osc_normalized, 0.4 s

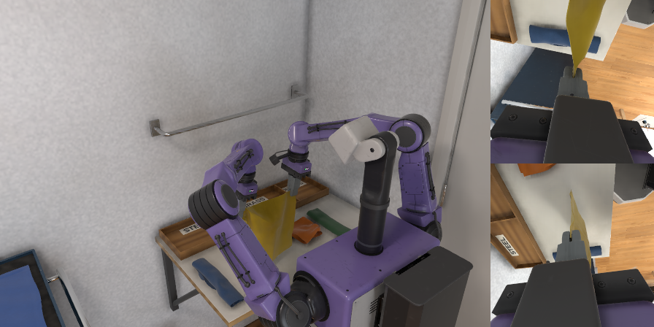R 467 -115 271, 5 9 -99, -100 -1 -5, 2. L 464 113 272, 5 17 -98, -100 0 -5, 2. Base. Camera -462 694 1001, 74 -49 -45, -57 -82 -3

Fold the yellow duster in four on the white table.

[-0.005, 0.000, -0.001, 0.000, 0.000, 0.000, 1.00, -0.004, 0.005, -0.009, 0.042, 0.002, -0.002, 1.00, 0.000, 0.000, 0.000]
